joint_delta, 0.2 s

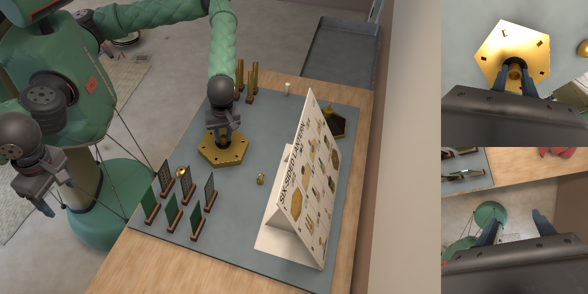R joints 71 126 -43 133 -60 104 -149, 272 -608 274, 0 0 -100, -28 -96 0, 72. L joints 101 6 -95 98 100 -85 13, 638 -241 73, 0 0 -100, -98 -21 0, 28. Torso joints 491. Base. Camera 673 -1023 918, -4 66 -75, 100 2 -3

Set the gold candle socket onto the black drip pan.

R500500501500500501500500 L488500511499490488231472 T499 B500500500
